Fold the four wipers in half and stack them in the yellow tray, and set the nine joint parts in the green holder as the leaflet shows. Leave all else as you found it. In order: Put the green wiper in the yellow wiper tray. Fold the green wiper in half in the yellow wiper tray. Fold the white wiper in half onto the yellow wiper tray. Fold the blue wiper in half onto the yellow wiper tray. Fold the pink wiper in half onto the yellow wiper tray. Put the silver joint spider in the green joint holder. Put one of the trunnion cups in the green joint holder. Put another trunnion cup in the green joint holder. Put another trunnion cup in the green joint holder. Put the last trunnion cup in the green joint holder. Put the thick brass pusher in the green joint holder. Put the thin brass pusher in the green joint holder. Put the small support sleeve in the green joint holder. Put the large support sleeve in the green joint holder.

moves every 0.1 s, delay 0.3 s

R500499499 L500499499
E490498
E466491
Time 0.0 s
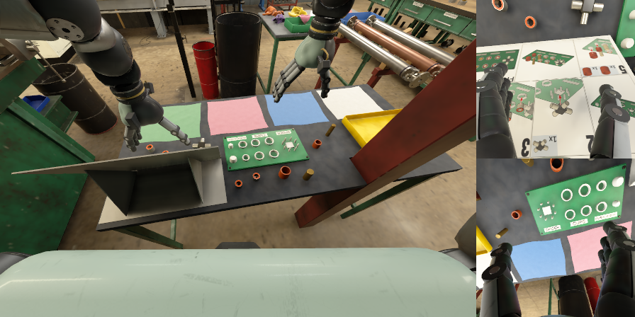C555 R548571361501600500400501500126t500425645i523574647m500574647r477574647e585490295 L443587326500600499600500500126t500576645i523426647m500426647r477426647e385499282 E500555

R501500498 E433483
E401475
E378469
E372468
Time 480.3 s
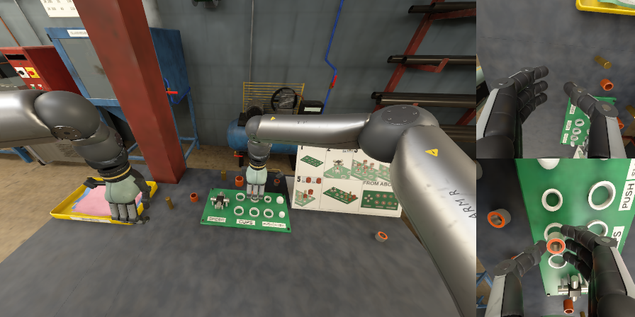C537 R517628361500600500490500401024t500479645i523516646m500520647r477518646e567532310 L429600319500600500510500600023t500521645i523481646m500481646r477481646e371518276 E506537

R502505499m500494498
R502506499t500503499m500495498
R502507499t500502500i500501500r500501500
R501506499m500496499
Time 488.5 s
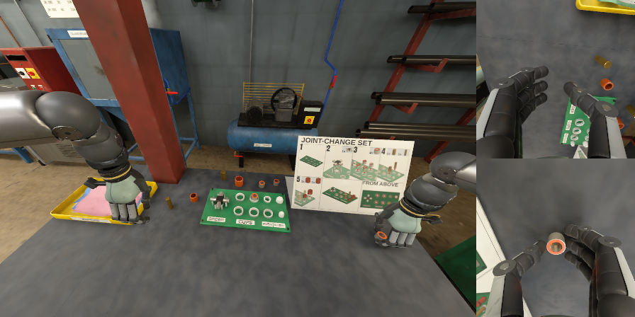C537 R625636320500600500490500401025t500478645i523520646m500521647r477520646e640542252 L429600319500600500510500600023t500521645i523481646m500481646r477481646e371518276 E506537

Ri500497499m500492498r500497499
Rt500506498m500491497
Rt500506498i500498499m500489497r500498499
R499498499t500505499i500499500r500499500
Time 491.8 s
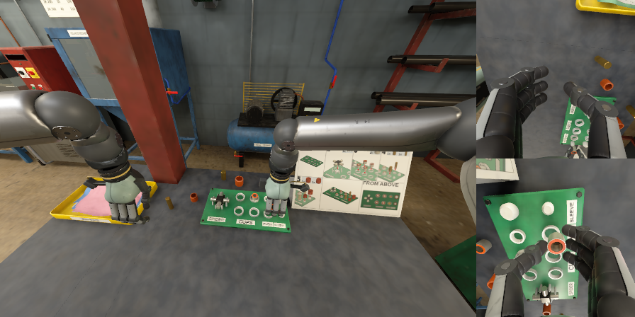C537 R528622341500600500490500401024t500480645i523518646m500521647r477517646e585527305 L429600319500600500510500600023t500521645i523481646m500481646r477481646e371518276 E506537

R487510503
R493505501
hold
hold
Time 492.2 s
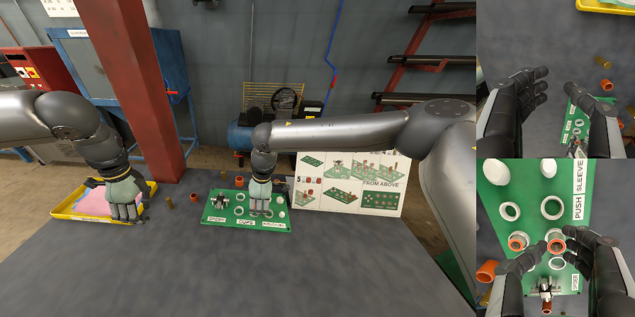C537 R518627343500600500490500401024t500480645i523518646m500521647r477517646e578530308 L429600319500600500510500600023t500521645i523481646m500481646r477481646e371518276 E506537

Rm500495498
hold
hold
Rt500504499r500499500
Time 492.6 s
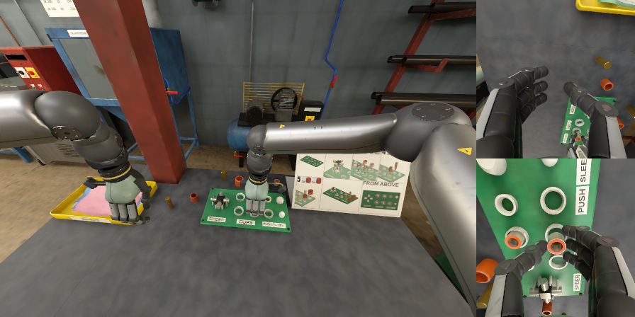C537 R516629344500600500490500401024t500480645i523518646m500521647r477517646e576531309 L429600319500600500510500600023t500521645i523481646m500481646r477481646e371518276 E506537

R502499498i500499500
hold
hold
Rt500503499
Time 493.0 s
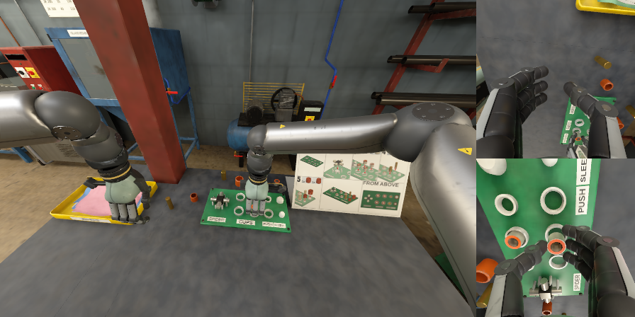C537 R516629344500600500490500401023t500480645i523518646m500521647r477517646e576531309 L429600319500600500510500600023t500521645i523481646m500481646r477481646e371518276 E506537

Rm500496499
R501500499t500502499i500501500r500501500
R501502500
R501504500
R501505499t500503499m500495499
R501505499t500505499i500499500m500494499r500499500
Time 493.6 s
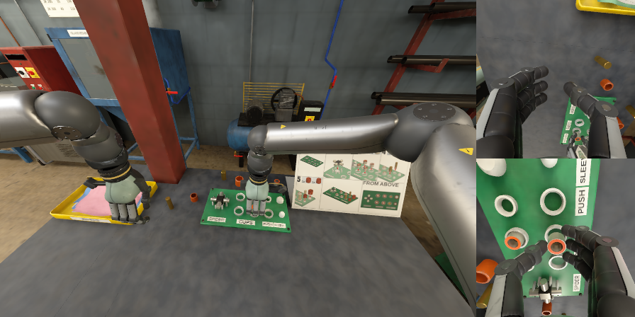C537 R516629344500600500490500401024t500480645i523517646m500521647r477517646e576531309 L429600319500600500510500600023t500521645i523481646m500481646r477481646e371518276 E506537

R501505499
R501504499
R501503499
Rt500503499m500495498e497498500
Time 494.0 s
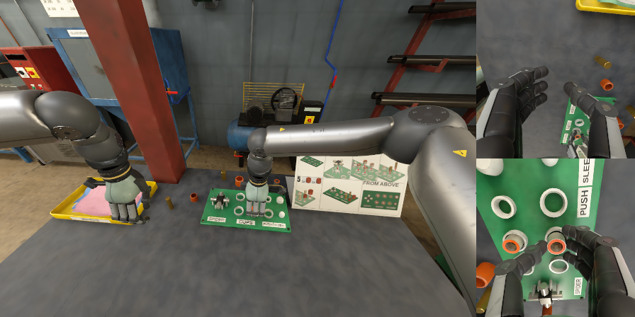C537 R516631344500600500490500401023t500480645i523517646m500521647r477517646e576532309 L429600319500600500510500600023t500521645i523481646m500481646r477481646e371518276 E506537

R501500499t500502499i500501500r500501500
Rm500496499
R501500499t500501499
hold
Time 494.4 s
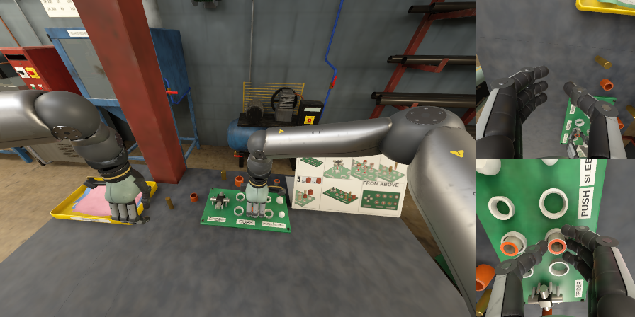C537 R516633344500600500490500401023t500481645i523517646m500521647r477517646e575532309 L429600319500600500510500600023t500521645i523481646m500481646r477481646e371518276 E506537

Rt500501500m500498500
R501499499t500501500m500499500
Rt500500501m500501500
Rt500499500i500501500r500501500
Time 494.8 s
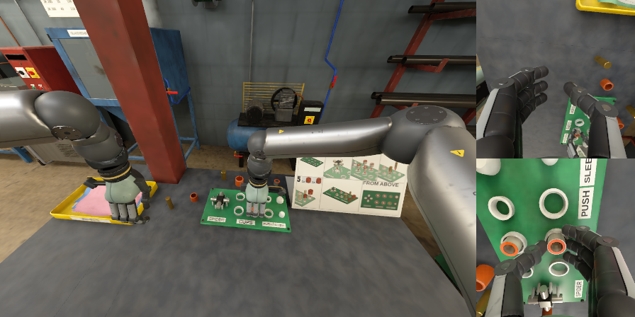C537 R516633344500600500490500401024t500480645i523518646m500521647r477517646e575532309 L429600319500600500510500600023t500521645i523481646m500481646r477481646e371518276 E506537

R501498499i500502500m500502500r500502500
R501495499t500499499m500502500
R501492499t500495500i500505500m500505500r500505500
R500490499t500491500i500509501m500508500r500509501
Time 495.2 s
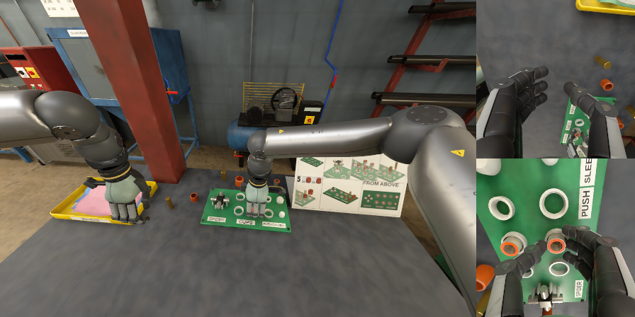C537 R516633344500600500490500401026t500479646i523518646m500522647r477518646e575532309 L429600319500600500510500600023t500521645i523481646m500481646r477481646e371518276 E506537

R500489499r500509501
R501487500i500506500m500503499
R501489501
Rm500499500
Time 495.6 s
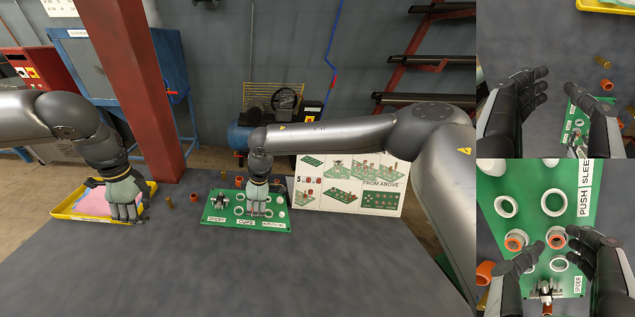C537 R516629344500600500490500401037t500474645i523524647m500528647r477524646e576531309 L429600319500600500510500600023t500521645i523481646m500481646r477481646e371518276 E506537

R501499499i500501500
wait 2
R502498503500504500500
R503496507500508500500
R505495512500512500500
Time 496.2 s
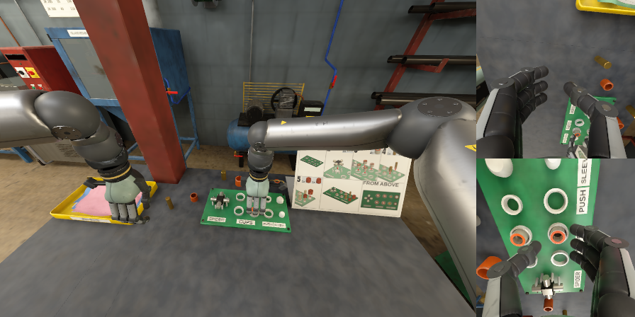C537 R516626345500600500490500401042t500470645i523528646m500529647r477528647e576529308 L429600319500600500510500600023t500521645i523481646m500481646r477481646e371518276 E506537

R506494515500516500500e493496500
R506494517500517500500e491493499
R506494517500517500500e492496500
R507496518500517500500e493503502
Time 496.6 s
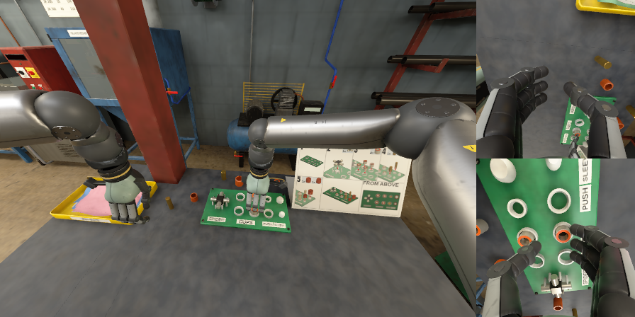C537 R518625349500600500475500403042t500470645i523528646m500529647r477528647e574528308 L429600319500600500510500600023t500521645i523481646m500481646r477481646e371518276 E506537

R507497519501517500500
R508499519501517500500
R508499519500517500500
R507500520500518500500
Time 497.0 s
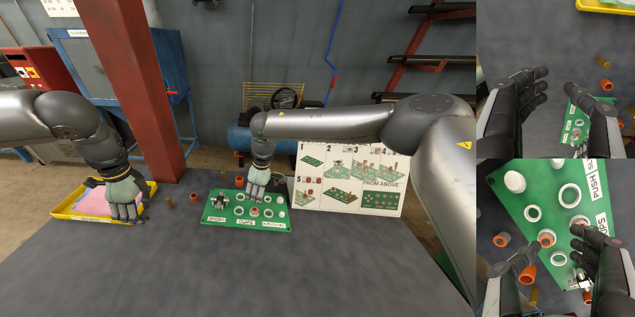C537 R520623356500600500454500411042t500470645i523528646m500529647r477528647e572527308 L429600319500600500510500600023t500521645i523481646m500481646r477481646e371518276 E506537

R507501520500518500500e484506504
R508501520500517500500e483504503
R508501521501517500500e482506503
R508502521501517500500
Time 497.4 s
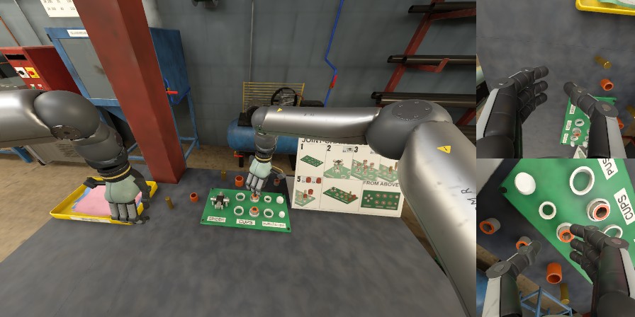C537 R523623367500600500430500429042t500470645i523528646m500529647r477528647e567531310 L429600319500600500510500600023t500521645i523481646m500481646r477481646e371518276 E506537

R507502519501517500500
R506505516500516500500
R505509514500514500500
R504509510501510500500
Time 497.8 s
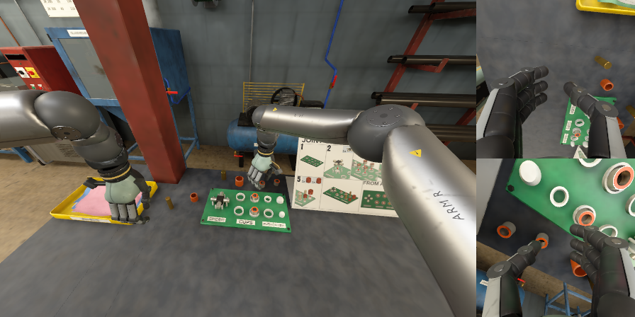C537 R526624375500600500416500447042t500470645i523528646m500529647r477528647e562533311 L429600319500600500510500600023t500521645i523481646m500481646r477481646e371518276 E506537

R503507506501508500500
R503504502
hold
hold
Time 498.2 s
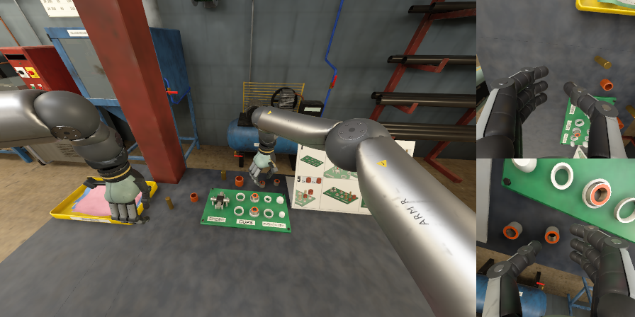C537 R528627382500600500406500466042t500470645i523528646m500529647r477528647e554541312 L429600319500600500510500600023t500521645i523481646m500481646r477481646e371518275 E506537

hold
R502504498
R502509498
R502511498
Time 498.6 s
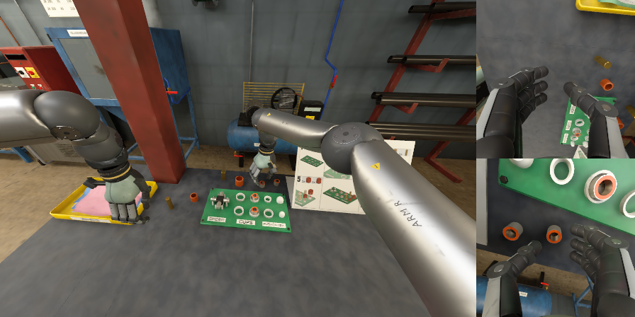C537 R528628383500600500405500469042t500470645i523528646m500529647r477528647e553541313 L429600319500600500510500600023t500521645i523481646m500481646r477481646e371518275 E506537

R502511498
R501511498
R501510498
R501505498
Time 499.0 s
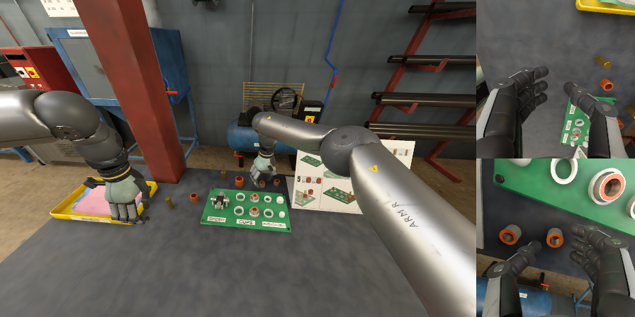C537 R529632383500600500405500469042t500470645i523528646m500529647r477528647e554543313 L429600319500600500510500600023t500521645i523481646m500481646r477481646e371518275 E506537

R501501498
hold
hold
hold
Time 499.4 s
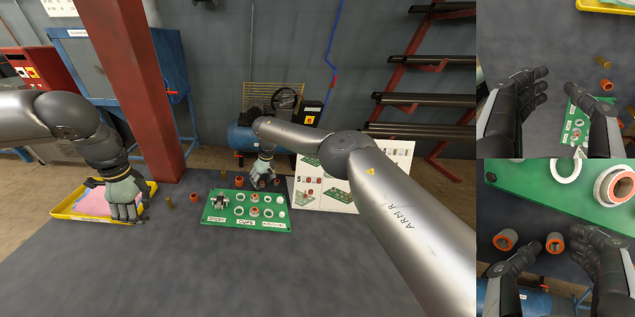C537 R529636383500600501405500468042t500470645i523528646m500529647r477528647e554546313 L429600319500600500510500600023t500521645i523481646m500481646r477481646e371518275 E506537

hold
R501499497
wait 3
Rt500505500i500497500m500496500r500496500
Rt500506500i500493500m500493500r500494500
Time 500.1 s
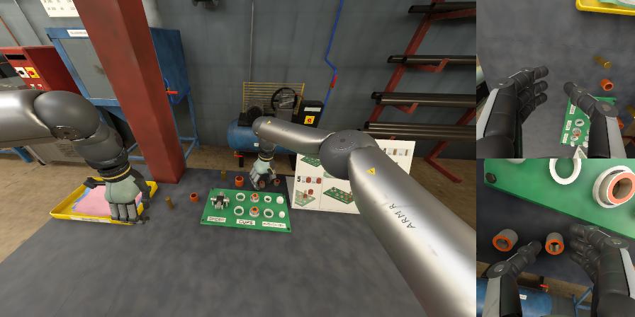C537 R529636383500600501405500468042t500470645i523528646m500529647r477528647e554545313 L429600319500600500510500600023t500521645i523481646m500481646r477481646e371518275 E506537

Ri500490500m500490500
Rt500506500i500495500m500495500r500494500
Rt500506500i500495500m500495500r500494500
Rt500504499i500499500m500499500r500498500
Rt500507498i500497499m500496499r500497499
Rt500511496i500496499m500494498r500496498
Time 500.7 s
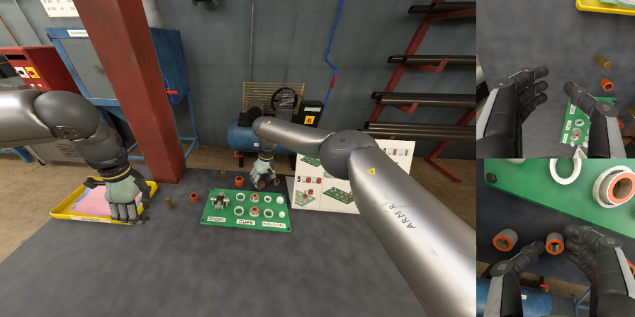C537 R529636383500600500405500468027t500476645i523521646m500521647r477522647e554545313 L429600319500600500510500600023t500521645i523481646m500481646r477481646e371518275 E506537

Ri500495499r500495498
Rt500510497i500495499m500492498r500495499
Rt500507497m500490497
Rt500506498i500499500r500499500
